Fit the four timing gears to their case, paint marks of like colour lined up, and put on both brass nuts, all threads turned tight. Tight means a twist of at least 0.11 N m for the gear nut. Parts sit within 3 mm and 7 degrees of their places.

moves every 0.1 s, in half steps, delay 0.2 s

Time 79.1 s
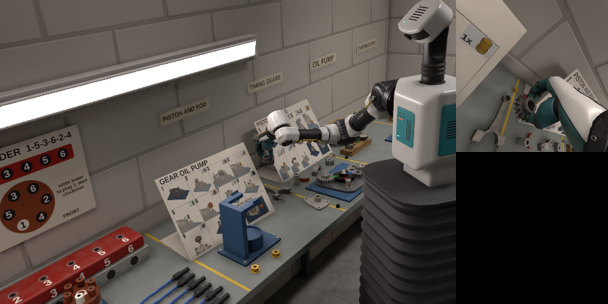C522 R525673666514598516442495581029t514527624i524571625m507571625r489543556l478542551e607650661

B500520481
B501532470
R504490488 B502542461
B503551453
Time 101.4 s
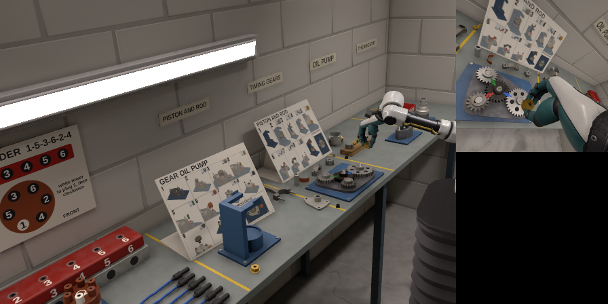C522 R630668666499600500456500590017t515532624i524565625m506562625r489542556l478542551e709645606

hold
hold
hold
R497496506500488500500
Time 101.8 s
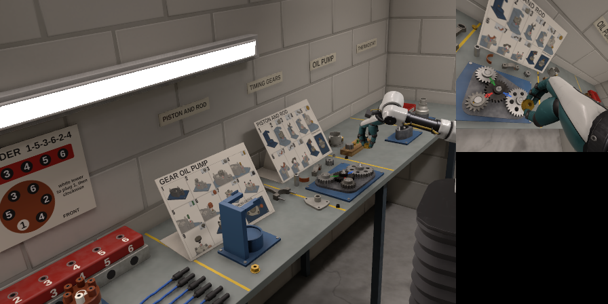C522 R631668667499600500456500590017t515532624i524565625m506562625r489542556l478542551e709645606

R497496514500474500500
R496496524500460500500
R493498527500450500500
R492496531501442501500
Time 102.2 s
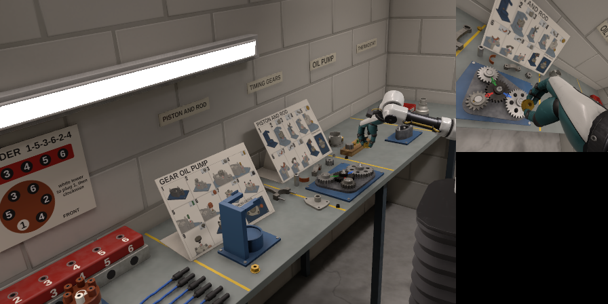C522 R631668669500600500446500584017t515532624i524565625m506562625r489542556l478542551e712640608

R491496536503438500500
R492500537501438499500
R492508534500438500500
R492528528500448500500
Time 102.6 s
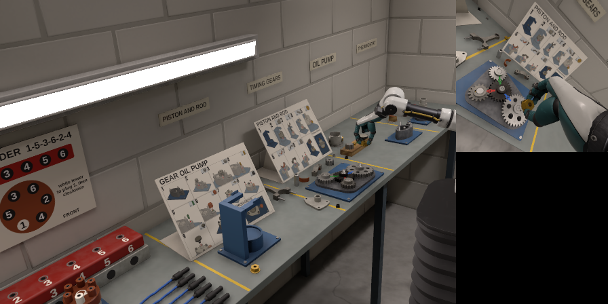C522 R629668676500600500417500556017t515532624i524565625m506562625r489542556l478542551e707637612

R495550520501460501500
R497566509503476500500
R501566501
R501556496
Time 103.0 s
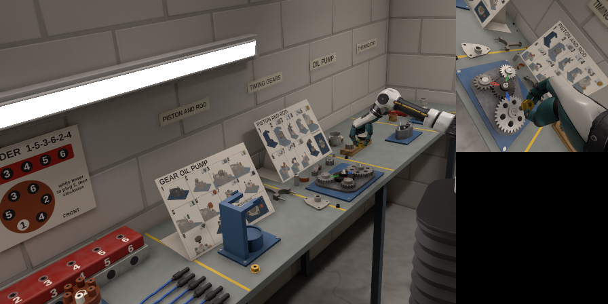C522 R628676682499600499403500525017t515532624i524565625m506562625r489542556l478542551e696641612

R501542496
R500520497
R500506497
hold
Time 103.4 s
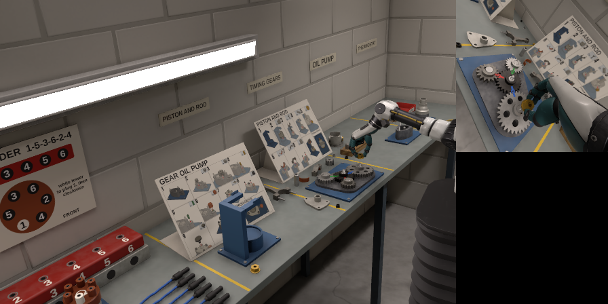C522 R628687682500600500403500524017t515531624i524565625m506562625r489542556l478542551e694645610

hold
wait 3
R501494496
hold
hold
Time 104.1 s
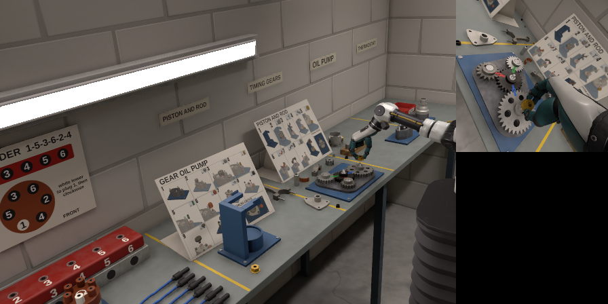C522 R628688682500600501403500524017t515531624i524565625m506562625r489542556l478542551e694645610

hold
R501504499
R500514500
R500518500
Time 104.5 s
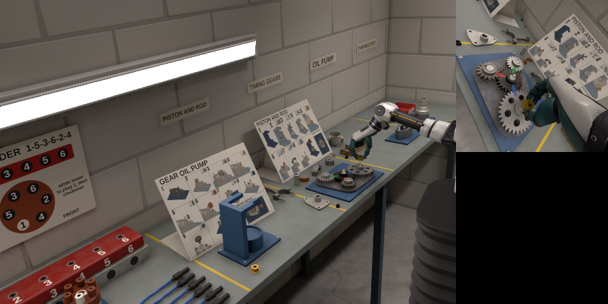C522 R628688682500600501403500524017t515531624i524565625m506562625r489542556l478542551e694645610

R499514499t501513496m500497499
R500512497
R501510496
R501508496
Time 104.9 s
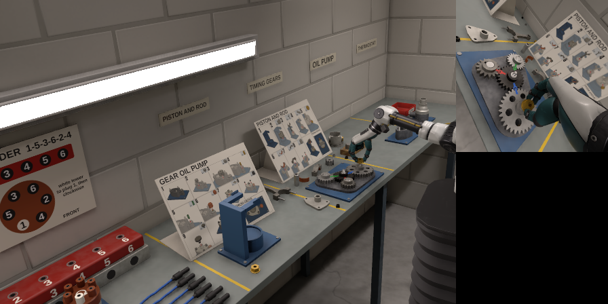C522 R628692683500600501403500524017t515532624i524565625m506563625r489542556l478542551e692646610

R500506497
R500504497
hold
hold
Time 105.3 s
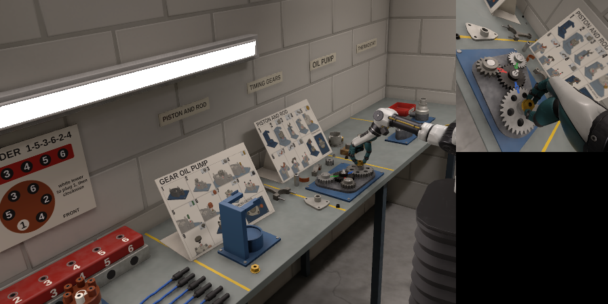C522 R628694683500600500403500524017t514532624i524565625m506563625r489542556l478542551e692647609

R503498497499532499500
R503498497499566499500t503512497
R503496494500582500500
R501498496501584501500
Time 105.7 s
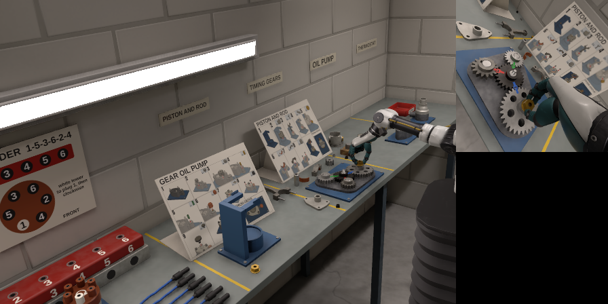C522 R628694682500600500410500544017t514532624i524565625m506563624r489542556l478542551e695649607

R501498496501588501500
R501498496500594500500
R499498496500584500500t502507498i499494499m500498499
R499498496500550500500t500501500i500499500m500499500
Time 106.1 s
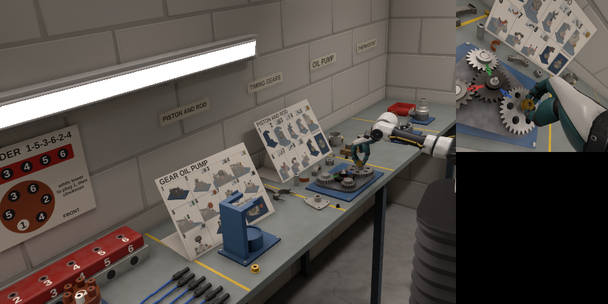C522 R628694682499600500452500588016t515532624i524565625m506562624r489542556l478542551e692658600

Rt500498500i500502500m500502500
Rt500496500i500504500m500504500
Rt501491500i500508500m500509500r500499501l500499501
R500496497t501490500i500507500m500511501r501497503
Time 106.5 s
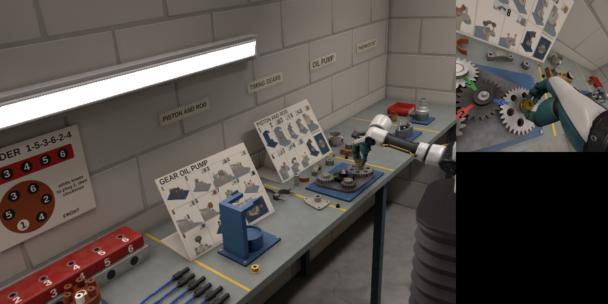C522 R628695682499600500473500596021t514530624i524567625m506564624r489542556l478542551e687661597

Rt500493500i500503500m500509501r500498506l500499503
Rt500497500m500503501l501498506
R487494490r500500503
R458492474m500499500r500500502l500500503
